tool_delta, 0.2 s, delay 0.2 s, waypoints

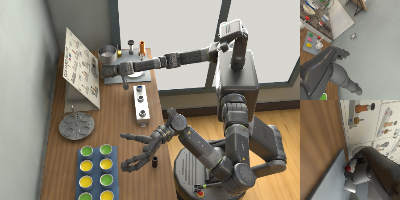R -237 1278 1384, -15 68 71, -98 0 -21, 5, tips 15 33 124, 15 64 125, 7 44 71, -10 40 63, -21 39 56. L -75 903 600, -100 -2 -9, -9 -3 100, 96, tips 15 12 123, 21 -106 124, 4 -106 125, -13 -107 122, -28 -104 102. Base. Camera 1302, 1 73 68, 100 -1 0

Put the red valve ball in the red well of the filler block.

R495496481500500500495t500508498i501493498m500500498r500500497l500500498 L500500500500500499500t500500500 B500500500
